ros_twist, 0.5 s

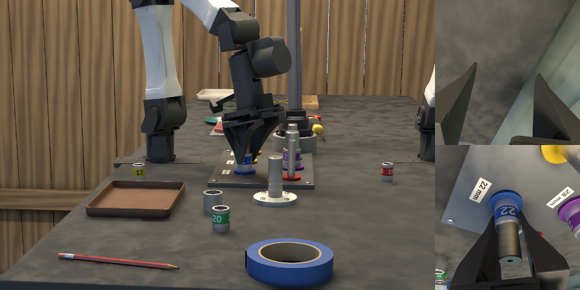R 221 -119 42, 19 17 -97, -63 77 1, 30. L 397 296 112, -1 -1 -100, -3 100 -1, 75. Camera 1617 -162 349, -98 -1 -20, -1 100 0

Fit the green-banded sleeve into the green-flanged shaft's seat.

right_twist: {linear: {x: -0.002, y: -0.001, z: 0.001}, angular: {x: 0.00, y: 0.01, z: 0.00}}
right_gripper: {position: 0.047}
left_twist: {linear: {x: 0.000, y: 0.000, z: 0.000}, angular: {x: 0.00, y: 0.00, z: 0.00}}
left_gripper: {position: 0.075}
